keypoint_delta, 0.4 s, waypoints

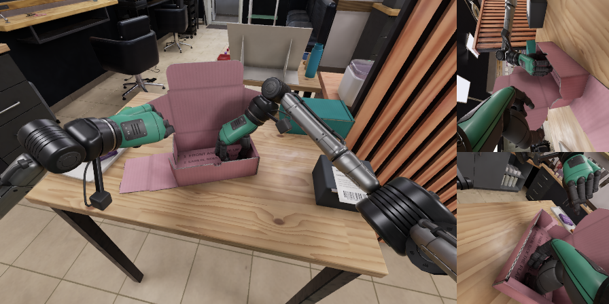R 22 417 402, 2 100 -1, -98 1 -20, 14, tips 15 32 124, 21 60 125, 4 61 125, -12 61 121, -28 63 109. L -173 306 386, -18 58 80, -95 11 -29, 29, tips 15 -16 124, 15 -77 125, 6 -44 74, -10 -41 65, -22 -39 59. Base. Head -6 34. Camera 434, 1 69 72, 100 -2 0

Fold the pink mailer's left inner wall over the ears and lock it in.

R501518502487500495514499500t501519494i499491498m500496499r500500500l500500500 L466460497514550454521545462t500499500i500500500m500500499r500501501l501500500 B500500500
